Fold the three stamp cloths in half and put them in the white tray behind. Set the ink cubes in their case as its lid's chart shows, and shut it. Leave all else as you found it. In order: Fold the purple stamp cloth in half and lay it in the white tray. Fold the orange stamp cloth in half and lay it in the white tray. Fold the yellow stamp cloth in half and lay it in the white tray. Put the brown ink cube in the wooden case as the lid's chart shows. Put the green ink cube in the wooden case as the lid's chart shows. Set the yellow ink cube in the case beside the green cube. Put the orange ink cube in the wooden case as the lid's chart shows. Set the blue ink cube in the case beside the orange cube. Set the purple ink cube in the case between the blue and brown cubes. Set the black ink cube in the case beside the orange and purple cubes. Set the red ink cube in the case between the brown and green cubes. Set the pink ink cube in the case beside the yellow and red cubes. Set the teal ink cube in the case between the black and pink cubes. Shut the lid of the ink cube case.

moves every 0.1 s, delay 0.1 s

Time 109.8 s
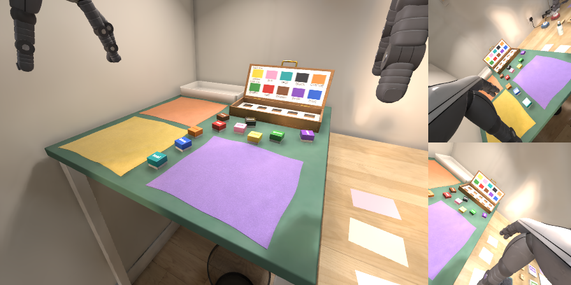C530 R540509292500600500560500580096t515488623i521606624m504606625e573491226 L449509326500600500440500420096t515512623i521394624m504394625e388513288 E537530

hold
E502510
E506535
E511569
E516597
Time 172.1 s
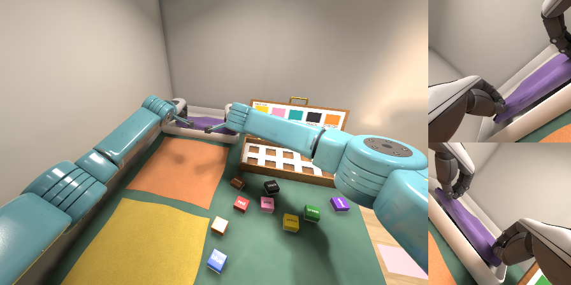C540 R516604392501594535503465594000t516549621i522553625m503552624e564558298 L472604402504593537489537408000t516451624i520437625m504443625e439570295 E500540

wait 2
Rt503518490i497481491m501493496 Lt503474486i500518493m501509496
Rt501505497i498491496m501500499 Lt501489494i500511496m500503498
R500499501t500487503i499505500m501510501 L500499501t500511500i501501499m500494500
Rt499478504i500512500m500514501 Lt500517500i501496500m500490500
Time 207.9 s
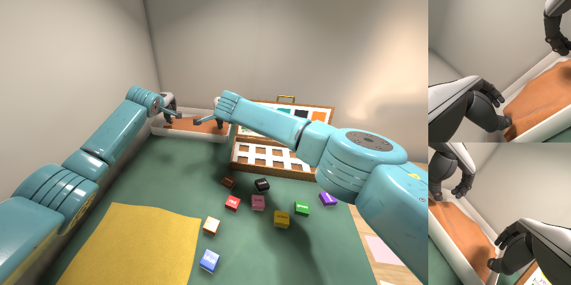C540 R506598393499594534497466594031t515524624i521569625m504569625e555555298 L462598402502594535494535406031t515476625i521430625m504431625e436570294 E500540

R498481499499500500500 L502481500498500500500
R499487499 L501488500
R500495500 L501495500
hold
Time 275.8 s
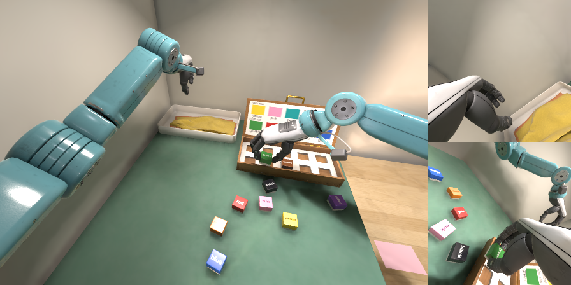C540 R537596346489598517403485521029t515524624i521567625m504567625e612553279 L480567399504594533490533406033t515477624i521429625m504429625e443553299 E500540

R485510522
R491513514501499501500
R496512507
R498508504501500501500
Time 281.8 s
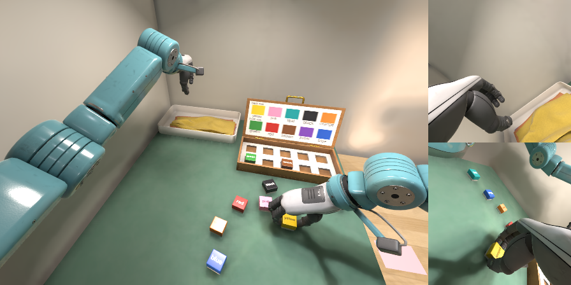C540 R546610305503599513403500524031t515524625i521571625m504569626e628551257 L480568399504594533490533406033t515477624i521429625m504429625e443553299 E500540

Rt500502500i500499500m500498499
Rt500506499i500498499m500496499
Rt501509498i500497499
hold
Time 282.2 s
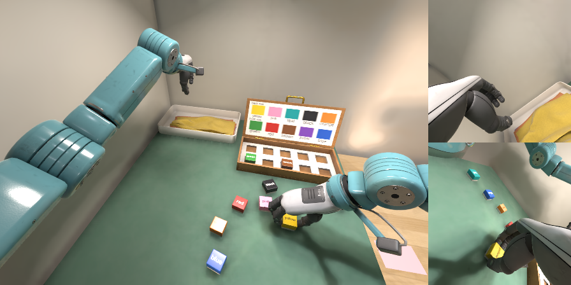C540 R546610305503599513403500524029t515524625i521569625m504568626e628551257 L480568399504594533490533406033t515477624i521429625m504429625e443553299 E500540

Rt500508498m500496499
Ri499496499
hold
hold
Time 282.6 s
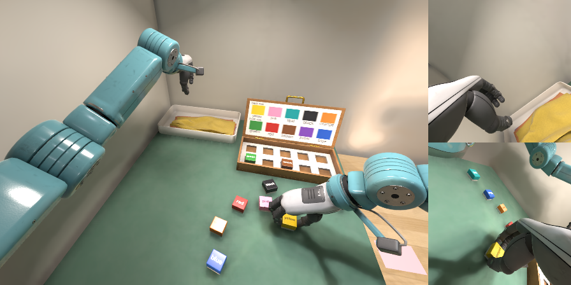C540 R546610305503599513403500524028t516526624i522569625m504568626e628551257 L480568399504594533490533406033t515477624i521429625m504429625e443553299 E500540

R500496500
R500491501
R499485505
R498481510
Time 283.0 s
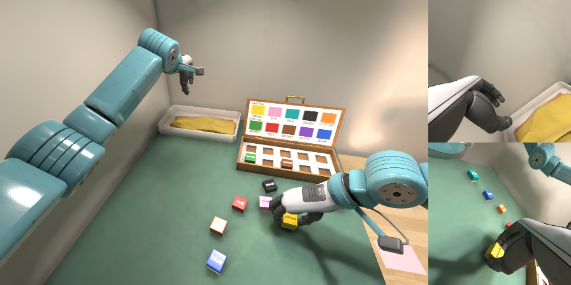C540 R546608305503599513403500524028t515525624i521569625m504568626e628551257 L480568399504594533490533406033t515477624i521429625m504429625e443553299 E500540

R496480521501499502500
R495482531501499503500e491494517
R494485537501499503500e487495522
R493489539501499503500
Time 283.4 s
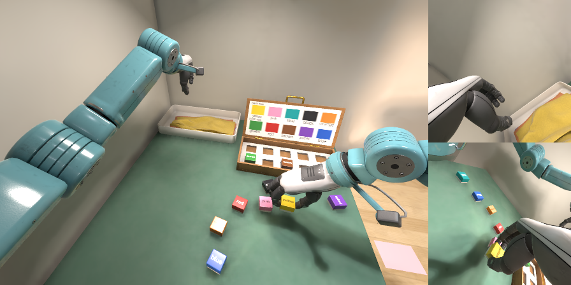C540 R544600313501599514403497523028t515525624i521569625m504568626e626549262 L480567399504594533490533406033t515477624i521429625m504429625e443553299 E500540

R493492540501499503500
R493494540501499503500
R493497540502499503500
R493499540502499503500
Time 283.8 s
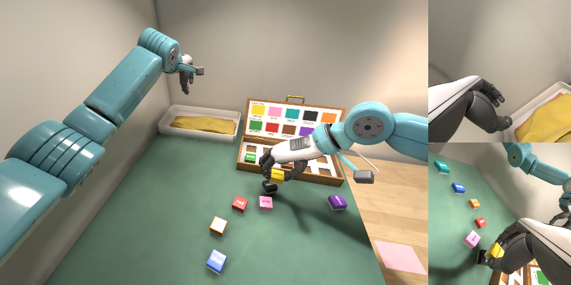C540 R542596328497599515403494522028t515525624i521569625m504568626e619549272 L480567399504594533490533406033t515477624i521429625m504429625e443553299 E500540

R493500540501499502500
R493501540501499502500e475503522
R493502540502499503500e473503521
R494502540502500503500e471504520
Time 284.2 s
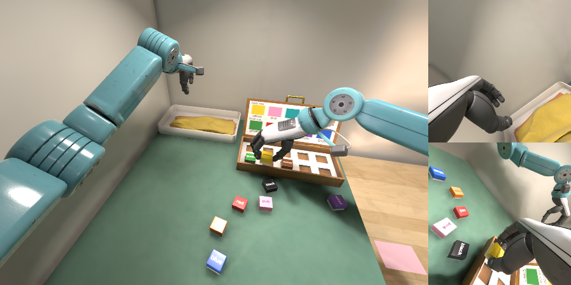C540 R538596347492598516403489520028t515525624i521569625m504568626e609551281 L480567399504594533490533406033t515477624i521429625m504429625e443553299 E500540

R494503539501500503500e468506520
R494505537501499503500e465506520
R495510528
R497513519502500501500
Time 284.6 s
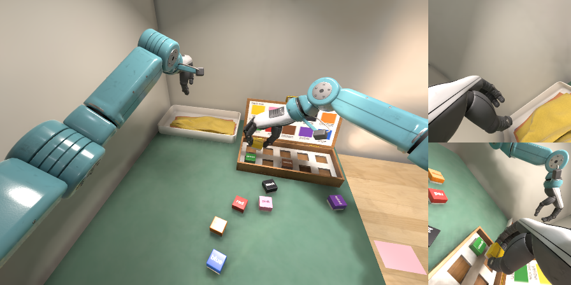C540 R535598364487598517403484518028t515525624i521569625m504568626e595554290 L480568399504594533490533406033t515477624i521429625m504429625e443553299 E500540

R499512510
R500508506
Rt499508499
hold
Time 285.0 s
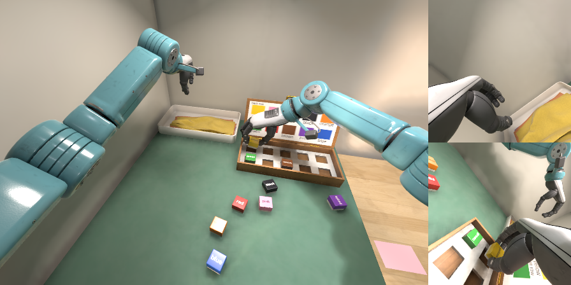C540 R534602369486597518403483518028t515525624i521569625m504568626e589556293 L480568399504594533490533406033t515477624i521429625m504429625e443553299 E500540

hold
hold
hold
R500503500501501499500
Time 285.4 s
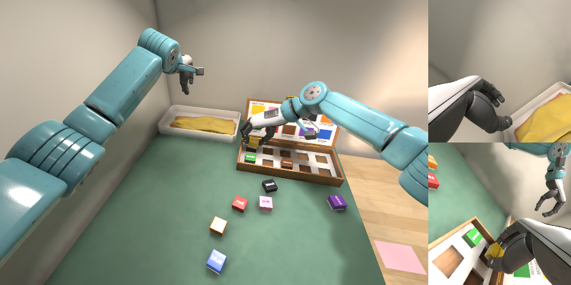C540 R534602369486597519403483518028t515525625i521569625m504568626e588556293 L480568399504594533490533406033t515477624i521429625m504429625e443553299 E500540

R500506499502501498500
R500507499502501499500
R500506499
R500506500
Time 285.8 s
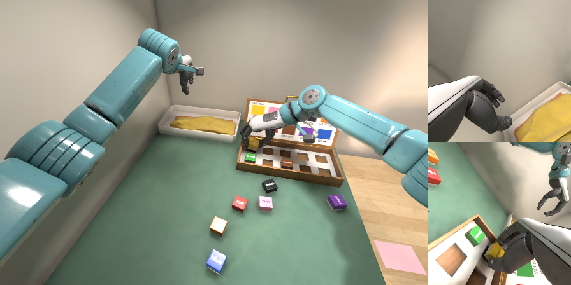C540 R534605369488597521403484519028t515525625i521569625m504568626e590557292 L480568399504594533490533406033t515477624i521429625m504429625e443553299 E500540

R500505500
hold
R499501500
hold
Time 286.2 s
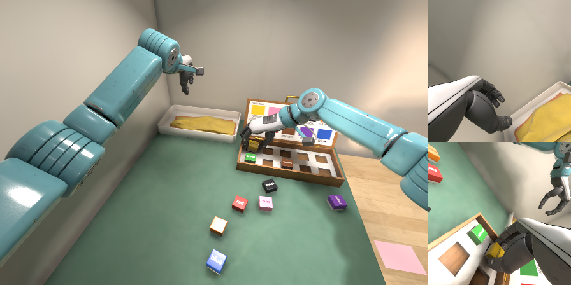C540 R534606369488597521403484519028t515525625i521569625m504568626e590558292 L480568399504594533490533406033t515477624i521429625m504429625e443553299 E500540

R500501500
hold
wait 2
Rt500504499i500498500m500498500
Rt500499500i500499500m500499500
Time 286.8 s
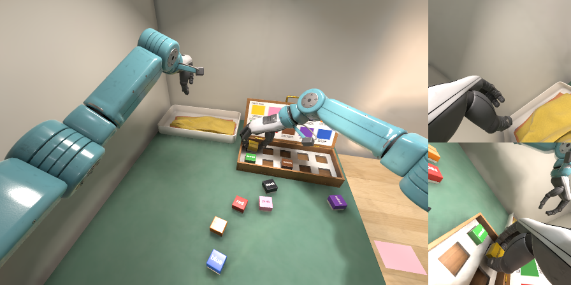C540 R534607369488597521403484519028t515525625i521569625m504568626e590558292 L480568399504594533490533406033t515477624i521429625m504429625e443553299 E500540

Ri500501500m500501500
Rt500499500i500502500m500502500
Rt500498500i500503500m500503500
Rt500497500i500503500m500503500
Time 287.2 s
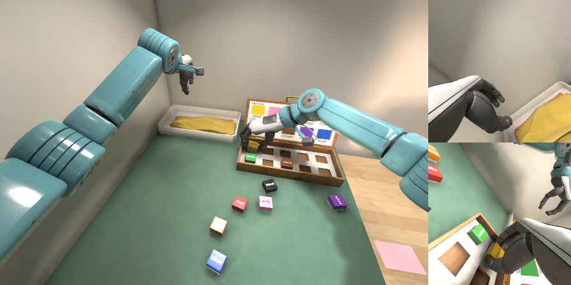C540 R534607369488597521403484519032t515524625i521570625m504570626e590558292 L480568399504594533490533406033t515477624i521429625m504429625e443553299 E500540

Rt500496500m500503500
Ri500499500
Rt500499500i500499500m500501499
hold
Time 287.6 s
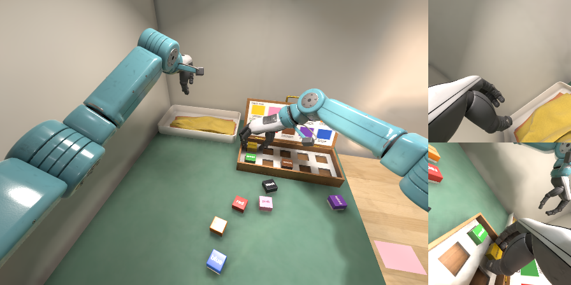C540 R534607369488597521403484519038t514520625i521572625m503573626e590558292 L480568399504594533490533406033t515477624i521429625m504429625e443553299 E500540

hold
hold
R500496500
R500491499
R498485495
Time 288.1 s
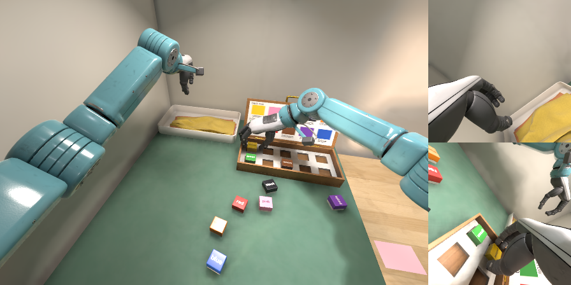C540 R534605369488597521403484519038t514520625i521572625m503573625e590558292 L480568399504594533490533406033t515477624i521429625m504429625e443553299 E500540

R494483488500501499500t501498500i500502500m500502500
R489485477499503498500t501496500i500506500m501505500
R485489468498504498500e524487490
R483492463498504498500e522486490
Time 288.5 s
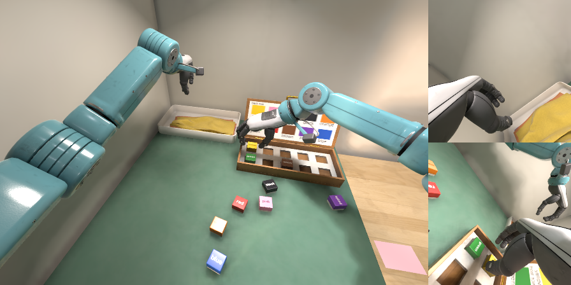C540 R531599362490597521403486521044t515518625i521576625m504576625e595555290 L480568399504594533490533406033t515477624i521429625m504429625e443553299 E500540

R482494461498504498500e518487491
R481496461498504499500e514488492
R482497461498504499500
R482498462498504498500
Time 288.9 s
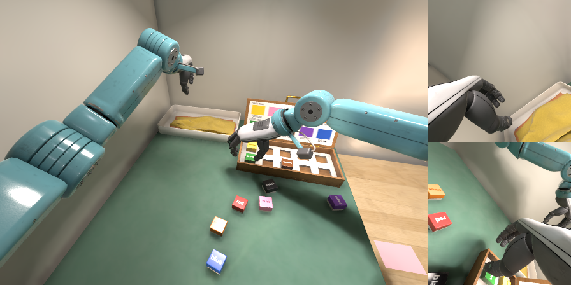C540 R523597346494598519405489528047t515516625i521578625m504578625e603549286 L480568399504594533490533406033t515477624i521429625m504429625e443553299 E500540

R482500462498504498500
R482501462498504498500
R482502462497504498500
R481504462497504498500
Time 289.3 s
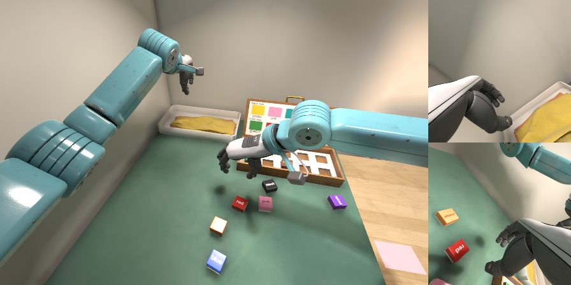C540 R516597330499598517406493533047t515516625i521578625m504578625e605546285 L480568399504594533490533406033t515477624i521429625m504429625e443553299 E500540

R482506462498504498500
R482508462498505498500e489502507
R483509463498505498500
R483512465498504498500
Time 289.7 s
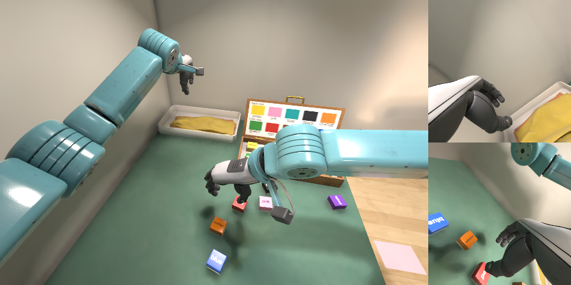C540 R508600314503599515408497540047t515516625i521578625m504578625e602547287 L480568399504594533490533406033t515477624i521429625m504429625e443553299 E500540

R485516469498503498500
R490518479499502498500
R495519489
R499515496
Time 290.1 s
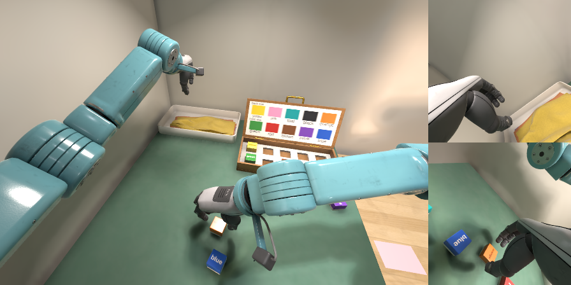C540 R503606303506599513410500543047t515516625i521578625m504578625e596552291 L480568399504594533490533406033t515477624i521429625m504429625e443553299 E500540

R500510499
hold
hold
R500500501
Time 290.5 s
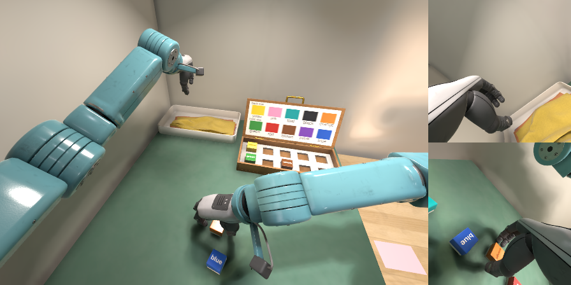C540 R503610302506599513410500543047t515516625i521578625m504578625e595555290 L480568399504594533490533406033t515477624i521429625m504429625e443553299 E500540

Rt500508500i500495500m500495500
hold
Rt500507499i500495500m500495500
Rt500506499i500495500m500495500
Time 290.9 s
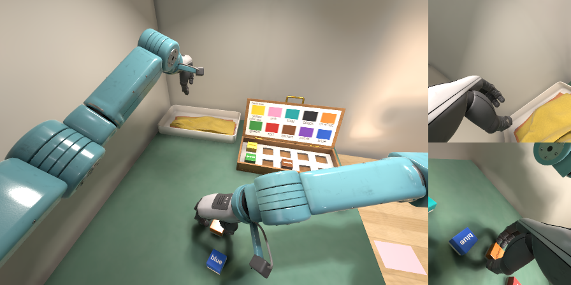C540 R503610302506599513410500543036t515523625i521574625m504574625e595555290 L480568399504594533490533406033t515477624i521429625m504429625e443553299 E500540

Rt500505500i500495500m500495500
Ri500495500m500495500
Rt499500500i500499500m500499500
Rt500504498i500497499m500499499
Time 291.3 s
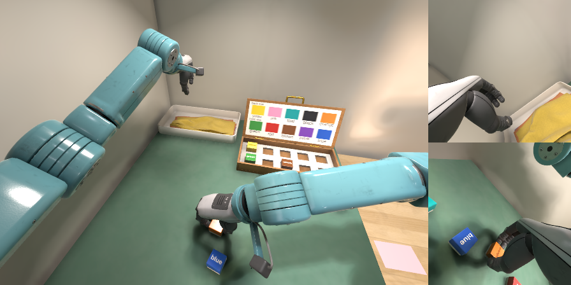C540 R503610302506599513410500543029t515525625i521570626m505569626e595555290 L480568399504594533490533406033t515477624i521429625m504429625e443553299 E500540

Rt500507498i500496499
Rt501508498i500495499m500497499
hold
hold
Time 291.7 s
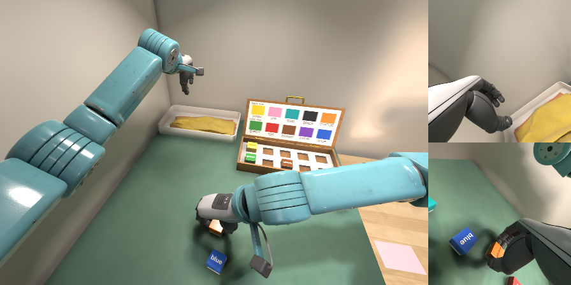C540 R503610302506599513410500543029t515526624i521569625m505570625e595555290 L480568399504594533490533406033t515477624i521429625m504429625e443553299 E500540

R500496500
R501491500
R505486503
R510483507e510484497
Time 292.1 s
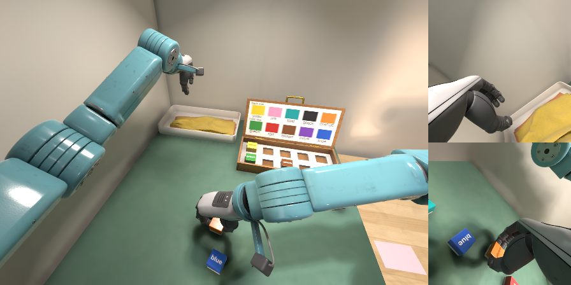C540 R504608302506599513410500543028t515526624i521569625m505569625e595554290 L480568399504594533490533406033t515477624i521429625m504429625e443553299 E500540

R518482513499499499500e517480493
R527484518499498498500e523481488
R531488521499497498500
R533491522499497498500
